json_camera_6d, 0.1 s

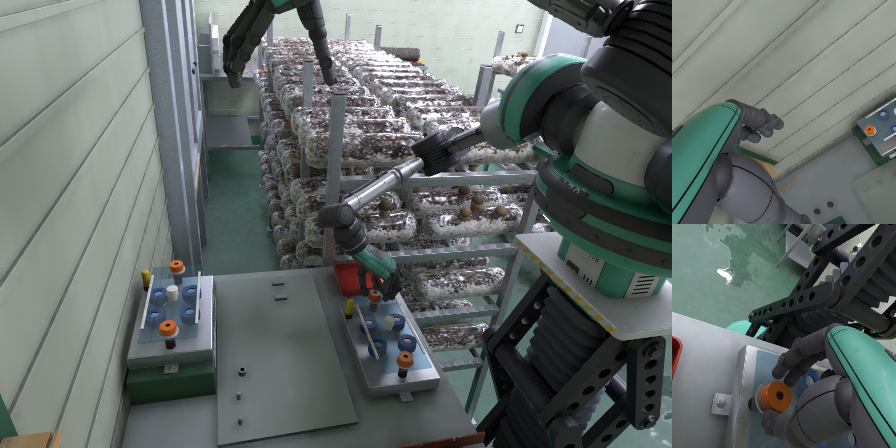R 93 159 1041, -7 88 48, 99 12 -8, 31, tips 15 24 125, 23 70 126, 7 70 126, -10 40 66, -21 39 60. L -65 -185 559, -6 87 48, 97 -5 22, 96, tips 15 12 123, 21 -106 124, 4 -106 125, -13 -107 122, -28 -104 102. Base. Camera 720, 6 -87 -48
{"right": {"position": [0.093, 0.159, 1.041], "rotation": [0.128, -0.467, 0.875, 0.990, 0.119, -0.082], "gripper": 0.031, "thumb": [0.015, 0.024, 0.125], "index": [0.023, 0.070, 0.126], "middle": [0.007, 0.070, 0.126], "ring": [-0.010, 0.040, 0.066], "little": [-0.021, 0.039, 0.060]}, "left": {"position": [-0.065, -0.185, 0.559], "rotation": [-0.220, -0.484, 0.847, 0.974, -0.054, 0.221], "gripper": 0.096, "thumb": [0.015, 0.012, 0.123], "index": [0.021, -0.106, 0.124], "middle": [0.004, -0.106, 0.125], "ring": [-0.013, -0.107, 0.122], "little": [-0.028, -0.104, 0.102]}, "base": [0.000, 0.000, 0.000]}

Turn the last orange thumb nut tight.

{"right": {"position": [0.093, 0.159, 1.041], "rotation": [0.137, -0.466, 0.874, 0.988, 0.123, -0.089], "gripper": 0.028, "thumb": [0.015, 0.026, 0.125], "index": [0.023, 0.067, 0.126], "middle": [0.007, 0.068, 0.126], "ring": [-0.010, 0.040, 0.065], "little": [-0.021, 0.039, 0.060]}, "left": {"position": [-0.065, -0.184, 0.558], "rotation": [-0.220, -0.484, 0.847, 0.974, -0.055, 0.221], "gripper": 0.096, "thumb": [0.015, 0.012, 0.123], "index": [0.021, -0.106, 0.124], "middle": [0.004, -0.106, 0.125], "ring": [-0.013, -0.107, 0.122], "little": [-0.028, -0.104, 0.102]}, "base": [0.000, 0.000, 0.000]}
